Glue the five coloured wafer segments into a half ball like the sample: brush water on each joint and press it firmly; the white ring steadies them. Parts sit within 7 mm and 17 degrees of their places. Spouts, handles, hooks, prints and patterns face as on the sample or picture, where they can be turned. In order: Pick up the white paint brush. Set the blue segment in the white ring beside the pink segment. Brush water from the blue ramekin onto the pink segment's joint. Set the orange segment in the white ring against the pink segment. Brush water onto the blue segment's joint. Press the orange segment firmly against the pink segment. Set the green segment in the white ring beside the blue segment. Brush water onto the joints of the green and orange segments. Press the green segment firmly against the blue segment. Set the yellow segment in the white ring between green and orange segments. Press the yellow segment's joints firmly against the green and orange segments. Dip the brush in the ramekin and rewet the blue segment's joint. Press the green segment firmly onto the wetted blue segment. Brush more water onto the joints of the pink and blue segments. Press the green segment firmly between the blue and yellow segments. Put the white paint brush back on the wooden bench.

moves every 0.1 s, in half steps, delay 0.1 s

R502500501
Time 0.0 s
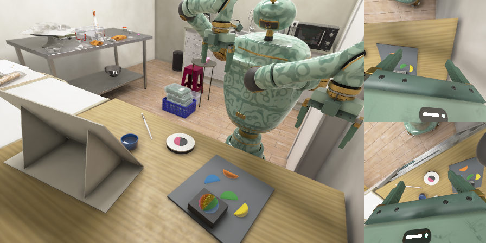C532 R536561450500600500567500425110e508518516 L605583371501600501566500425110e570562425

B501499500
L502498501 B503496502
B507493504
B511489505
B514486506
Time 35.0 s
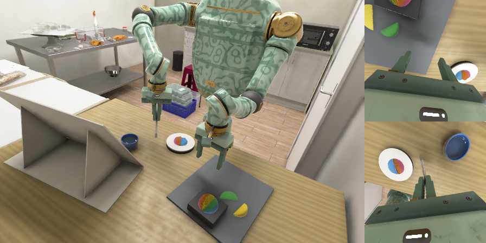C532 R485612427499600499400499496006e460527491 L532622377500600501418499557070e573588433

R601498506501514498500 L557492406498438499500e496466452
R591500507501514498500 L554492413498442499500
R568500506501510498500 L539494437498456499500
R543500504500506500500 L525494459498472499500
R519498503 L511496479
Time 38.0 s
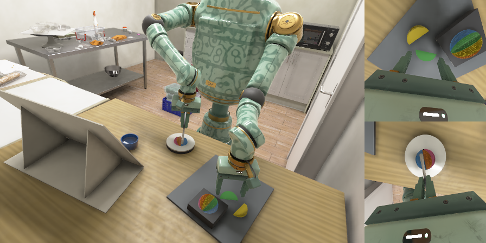C532 R510620429500600500400500508006e472533482 L546632356500600499400500506067e571581424

R500494500
R497484501
R489468502
R479460503
R477464502
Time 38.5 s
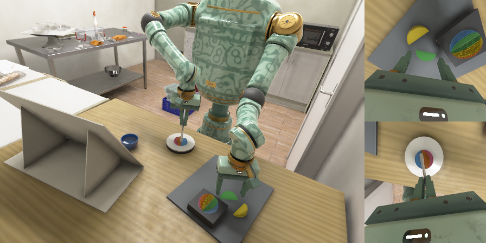C532 R508615429500600500400500508006e469530483 L546632356500600499400500506067e571581424

R482474502
R492486502
hold
hold
hold
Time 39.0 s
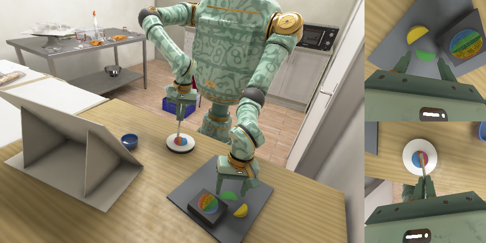C532 R506611429500600500400500508006e468527484 L546632356500600499400500506067e571581424

hold
L500504500
L500508500
L500512500502500501500
L501516498
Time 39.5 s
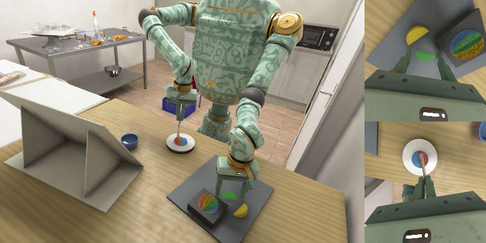C532 R506611429500600500400500508006e468527484 L546633356500600499400500506067e570581424

L502518497
L501514498500500500497
L499508497
L499504497
hold
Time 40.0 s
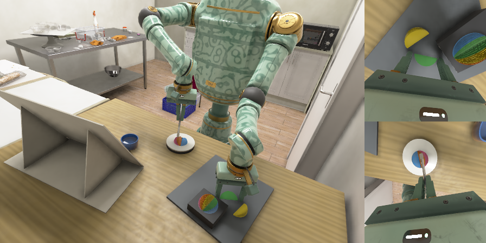C532 R506611429500600500400500508006e468527484 L546637355500600500400500506064e570580423

hold
hold
hold
L503502499500500500497
L503500499500500500496
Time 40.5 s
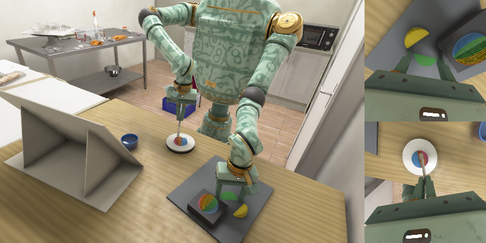C532 R506611429500600500400500508006e468527484 L546637355500600500400500506063e570580423

L502500501500500500497
L500500500
L500500500500500500497
hold
hold
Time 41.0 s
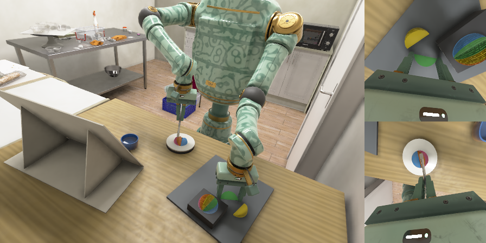C532 R506611429500600500400500508006e468527484 L546637355500600500400500506056e570580423

hold
R486500500502498501500 L502492501499500502497
R468500498502496501500 L502482501499500502496
R443498496500492500500 L499466502500500500508
R421498496502488501500 L499454502
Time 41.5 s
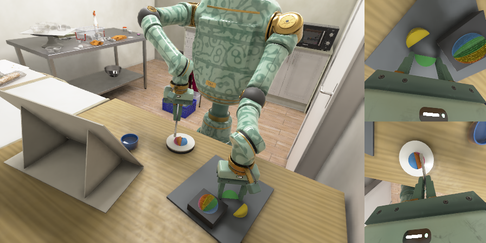C532 R499611428500600501400500505006e466527486 L547633355499600500400499506054e570581423

R403498494503484499500 L497446505500502500508
R395498493503484499500 L494448513500508500500e509502497
R392498494502484501500 L484460532500522500500e512512508
R393498492503484502500 L472474554500536500500e512522522
R397500493503484502500 L460490576501552498500e510532535
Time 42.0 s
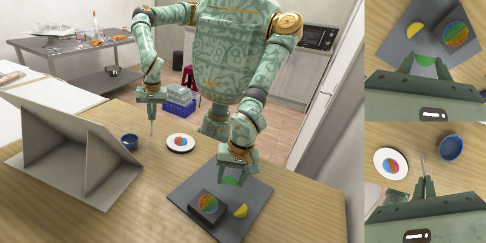C532 R474611426500600503400500492006e461527490 L544622359500600499401500517054e572582424

R403504494502484501500 L450502591503562499500e513534539
R426516497502488501500 L447508599503568499500
R450528496501492503500 L447506599502568501500
R476538496499494502500 L446506601502568501500
R493542500 L446508601502570501500
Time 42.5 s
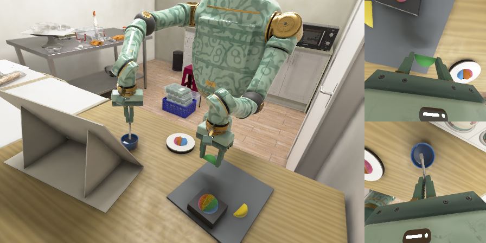C532 R454617425499600505402500481006e463535489 L529622386500600499431500572054e576591436

R499534502 L446508601501570498500
R500522500 L446506601501568498500
R503510499 L445506598500568500500
L449508596502566501500
L456512581502556501500
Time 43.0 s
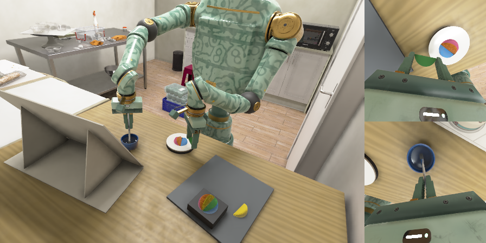C532 R454622425499600504402500480006e464539488 L515624412500600499487501599054e575594443

L467516562500544500500
L480516537500526500500
L491512518500512500500
L497506508502504501500
hold
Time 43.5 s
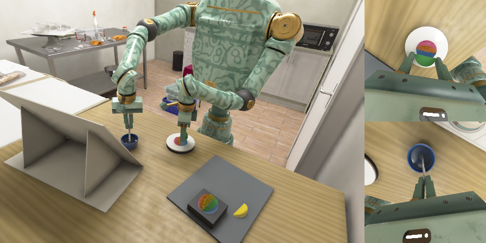C532 R454622425499600504402500480006e464539489 L510628421500600500509500600054e572594448

hold
hold
hold
L501504498
L501510498498500499500
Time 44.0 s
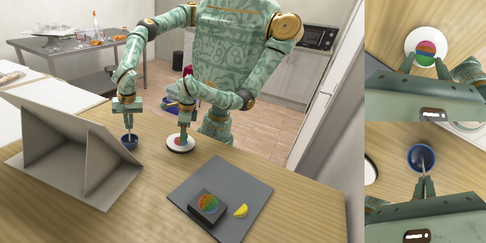C532 R454622425499600504402500480006e464539489 L510628421500600500509500600054e572594449

L502516501
L502518501
L501518503
L501516503
L500512500
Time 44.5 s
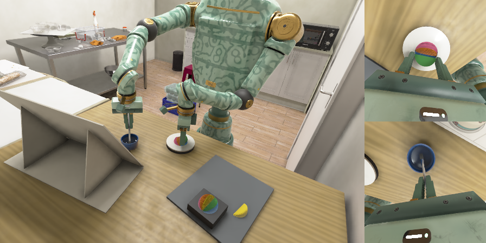C532 R454622425499600504402500480006e464539489 L510633421500600500509500600054e572595452

L500508500
L500504500
L500502500500500500516
hold
hold
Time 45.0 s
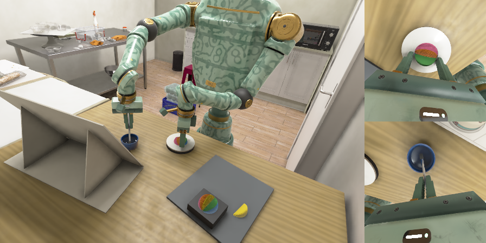C532 R454622425499600504402500480006e464539489 L510634421500600500509500600070e572595453

hold
hold
hold
hold
hold
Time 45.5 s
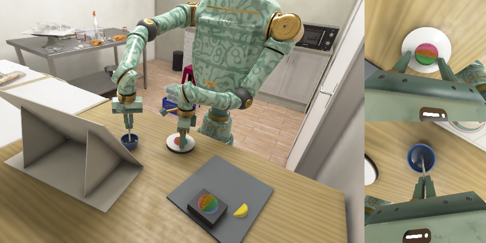C532 R454622425499600504402500480006e464539489 L510634421500600500509500600070e572595453

hold
hold
L502488501
L502476501
L497470501500502500500
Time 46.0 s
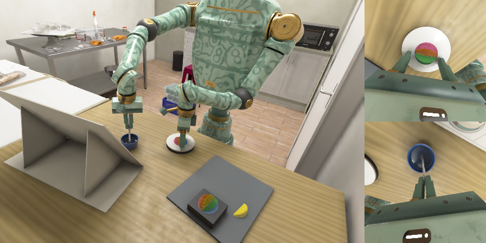C532 R454622425499600504402500480006e464539489 L510632421500600500509500600070e572595453

L493474503
L496486502500502500500
L499494502
hold
L500498500500500500460
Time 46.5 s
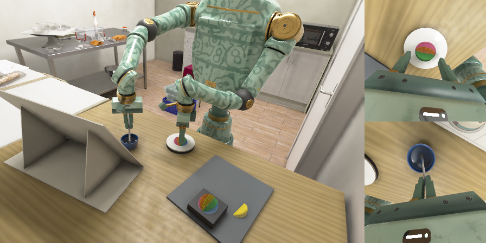C532 R454622425499600504402500480006e464539489 L509628421500600500510500599070e572594449

L500500500500500500460
L500500500500500500460
L502500501500500500478
L502498501
hold
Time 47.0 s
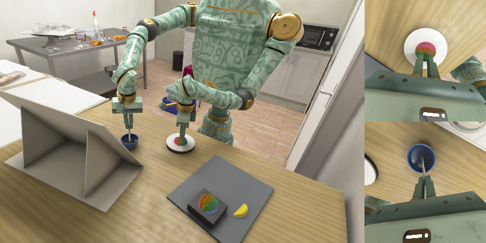C532 R454622425499600504402500480006e464539489 L509628421500600500510500599012e572594449

hold
hold
L501504498
L504506498
L506508499
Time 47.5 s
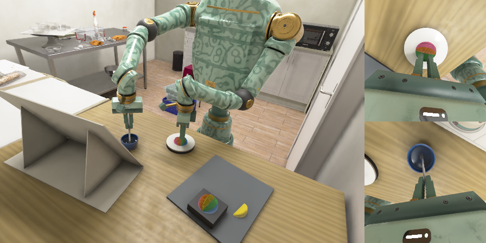C532 R454622425499600504402500480006e464539489 L509629421500600500510500599012e572594449

L508508498
L507508500
hold
hold
hold
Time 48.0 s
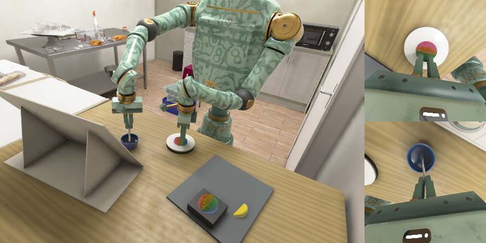C532 R454622425499600504402500480006e464539489 L509629421500600500510500599011e572595450

hold
hold
hold
hold
hold
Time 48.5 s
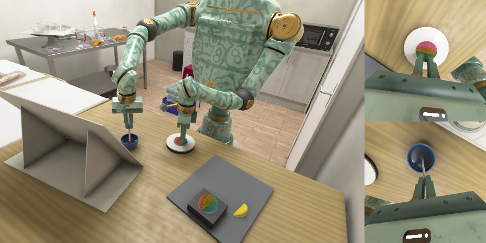C532 R454622425499600504402500480006e464539489 L509629421499600500510500599011e572595450

hold
hold
hold
hold
L506500499
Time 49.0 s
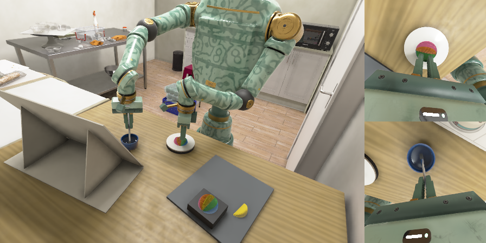C532 R454622425499600504402500480006e464539489 L510629421499600500510500599011e572595450

L504492501
L504480501e508496474
L503472499
L500480500
hold
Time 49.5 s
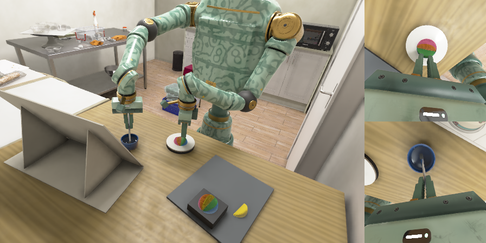C532 R454622425499600504402500480006e464539489 L510625421500600499510501599012e573594446

hold
L502498501
hold
hold
R500492500 L506498487500504500540
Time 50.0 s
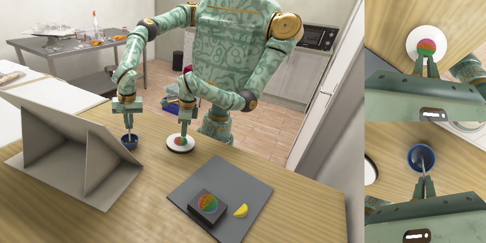C532 R454622425499600504402500480006e464539489 L510625421500600500510500599012e574594445

R502482501 L516496472500508500540
R504468501 L529494448500514500537
R512460500501502498500 L543492427500520500500
R529462502501506498500 L550490413500524500500
R552470505500508500500 L552490405500526500500
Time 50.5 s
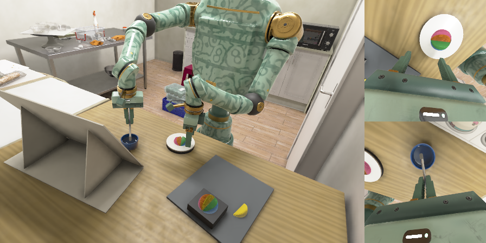C532 R457614425499600504402500482006e462532490 L518623406500600500525500597069e580592434

R578482508498510499500 L553490404500528500500
R597492508498514499500 L553488404500528500500
R606498510498516499500 L555488405500526500500
R609500509497516501500 L556488403500526500500
R610500510498516499500 L555490402498528499500
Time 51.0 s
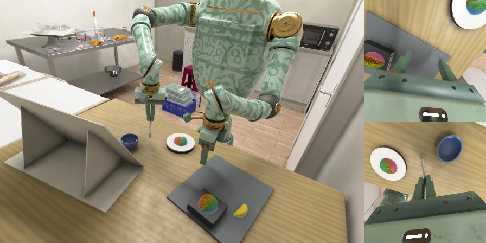C532 R481612427499600502400499494006e462528489 L533620380500600500548500588069e588586421

R608500511498516499500 L553490404498528499500
R600500508498514499500 L552492405500526500500
R590500509498514499500 L552496405500526500500e497468467
R568500506498510499500 L550508413498524499500e490472475
R543500504498506499500 L542518425498522499500
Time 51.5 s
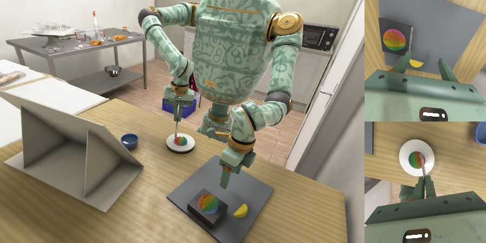C532 R505612429500600501400500506006e467527485 L546619357500600501567499574069e590579412

R519500503 L530520443497516501500
L519516464497510501500
L510508485
L502502497
hold
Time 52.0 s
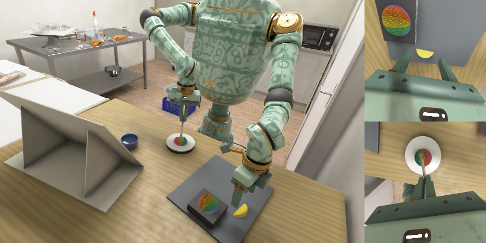C532 R509613430500600500400500508006e469528483 L552623346500600500574500567069e588574408

hold
hold
L501510503
L501522503e486506507
L499538502e477506514
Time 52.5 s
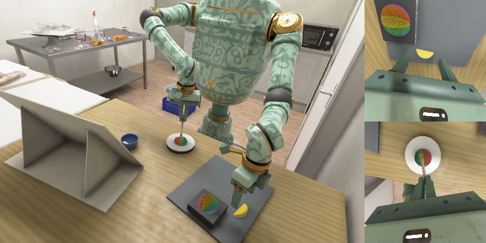C532 R509613430500600501400500508006e469528483 L552625346500600500574500567069e587574408

L500548500e472504513
L500546500e479504510
L500536500500502500497
L500522500500500500496
L499510502500500500497
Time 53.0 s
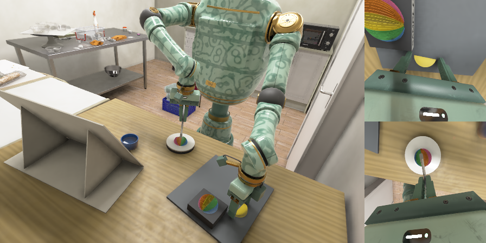C532 R509613430500600501400500508006e469528483 L552636346500600500574500567065e582575411

hold
hold
hold
hold
hold
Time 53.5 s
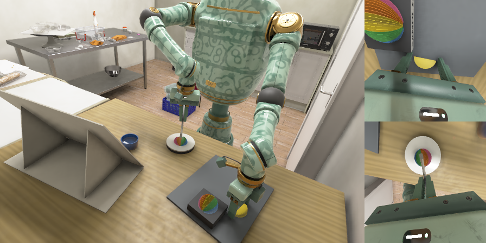C532 R508613430500600500400500508006e469528483 L552637346500600500574500567063e581575411

R502508504 L502500501500500500497
R504518505499500502500 L502500501500500500496
R502522504 L500500500500500500497
R501522503 L500500500
R499518502 L500500500500500500497
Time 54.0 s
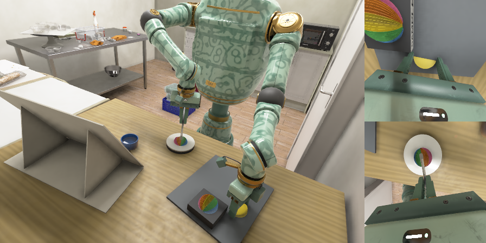C532 R509616430500600500400500508006e470530483 L552637346500600500574500567057e581575411

R500512500
R500506500
hold
R501492503
R501484503
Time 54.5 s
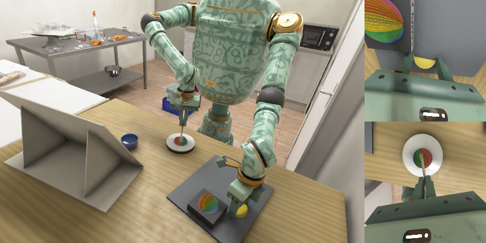C532 R509619430500600500400500508006e470532483 L552637346500600500574500567055e581575411

R501486510
R503496517
R503508514
R501514506
R499512502
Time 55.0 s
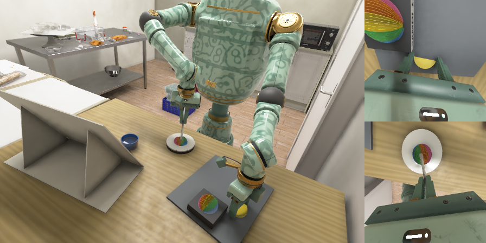C532 R509618433500600500400500508006e469531484 L552637346500600500574500567055e581575411

R500504500
R500492500
R503482499
R509474494
R515470488
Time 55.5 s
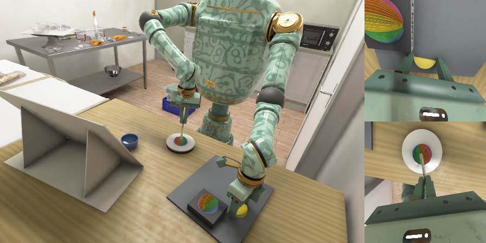C532 R509616433500600500400500508006e469530484 L552637346500600500574500567055e581575411

R520478484
R520488484
R514494490
hold
hold
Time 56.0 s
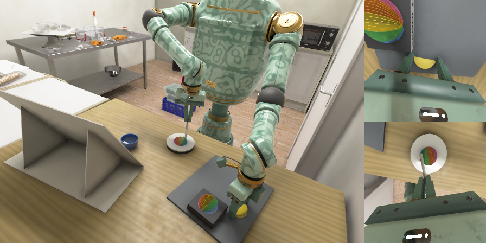C532 R514612429500600500400500508006e472528481 L552637346500600500574500567056e581575411

hold
hold
R484498499 L502492501
R463498498500496500500 L502482501
R433498497501490498500 L499468502
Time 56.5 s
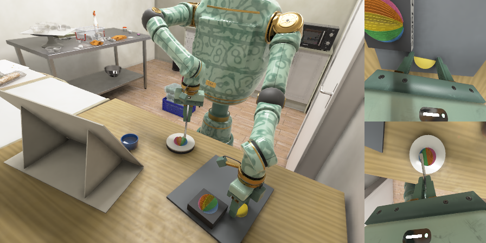C532 R511612429500600500400500508006e472528482 L552636346500600500574500567055e582575411

R408498495501488498500 L499456502
R392496494503486499500 L500452500
R385496494502484501500 L502456501
R383496493502484501500 L502468501500500500500
R383496493502484501500 L502482501
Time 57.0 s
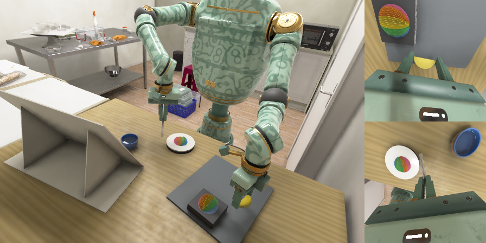C532 R482611427500600502400501493006e462527489 L552624346500600500574500567055e584575410

R385498494503484502500 L500492500
R389500494503486502500
R408510495502488501500
R434524495502490501500
R465538499
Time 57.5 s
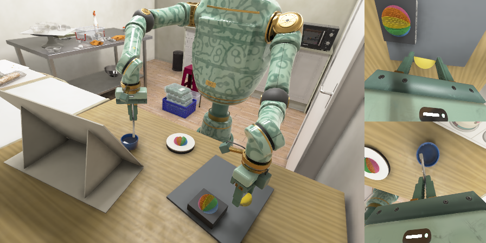C532 R456614425500600504402501482006e461532490 L552623346500600500574500567056e584574410

R487544498499498502500
R498538499
R500526500
R502512501
hold
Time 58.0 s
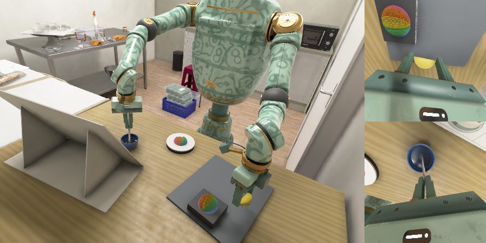C532 R454622425499600504402500481006e464538489 L552623346500600500574500567056e584574410

hold
hold
hold
R500490500
R500482500
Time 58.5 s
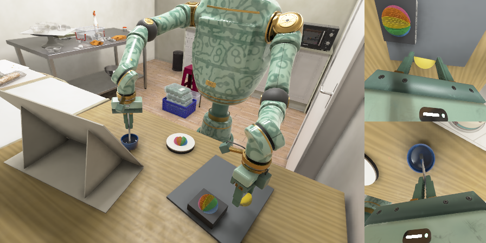C532 R454622425499600504402500481006e464538489 L552623346500600500574500567056e584574410

R504468501
R511460502
R528460504500504500500
R553470506498508499500
R579482506498510499500
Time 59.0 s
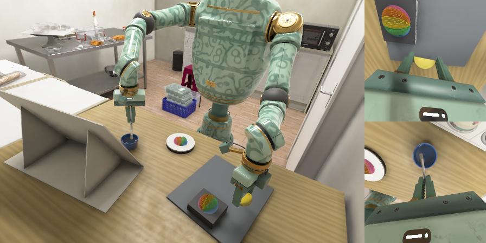C532 R460613425499600503401500484006e460530491 L552623346500600500574500567056e584574410

R596492510498514499500
R606498510498516499500
R609500509498516499500
R610500510498516499500
R608500511498514499500
